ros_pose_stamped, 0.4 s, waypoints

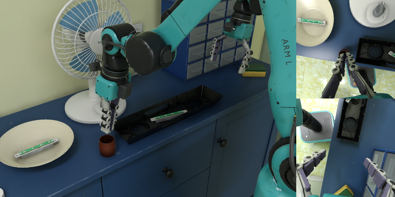R 380 -367 111, 8 23 -97, 95 -32 0, 116. L 521 117 89, 17 5 -98, 2 -100 -4, 5. Camera 37 644 599, 48 -71 -52, -83 -56 0
right_pose: {position: {x: 0.3798, y: -0.3667, z: 0.1110}, orientation: {x: -0.807, y: -0.577, z: -0.101, w: 0.072}}
right_gripper: {position: 0.1160}
left_pose: {position: {x: 0.5209, y: 0.1175, z: 0.0886}, orientation: {x: -0.996, y: -0.010, z: -0.087, w: 0.023}}
left_gripper: {position: 0.0050}

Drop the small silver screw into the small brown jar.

right_pose: {position: {x: 0.3799, y: -0.3669, z: 0.1109}, orientation: {x: -0.807, y: -0.577, z: -0.100, w: 0.072}}
left_pose: {position: {x: 0.5256, y: 0.1272, z: 0.0711}, orientation: {x: -0.996, y: -0.010, z: -0.088, w: 0.025}}
left_gripper: {position: 0.0150}
